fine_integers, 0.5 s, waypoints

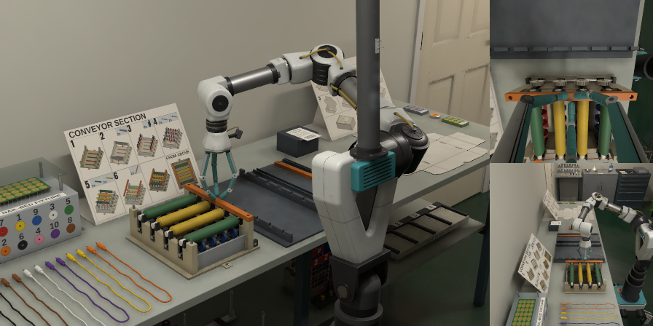R 500 54 127, 0 0 -100, -86 51 0, 13, tips 0 -13 200, 11 6 200, -11 6 200. Base. Camera -959 1253 1033, 69 -61 -39, -66 -75 1
50016,5414,12701,15604,-27234,-16,1326,0,-1346,19970,1106,630,19967,-1118,643,19963,0,0,0

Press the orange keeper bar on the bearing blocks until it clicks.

50008,5406,12699,15606,-27231,-18,0,0,4,19775,-221,-94,19703,204,-87,19692,-1,-11,1
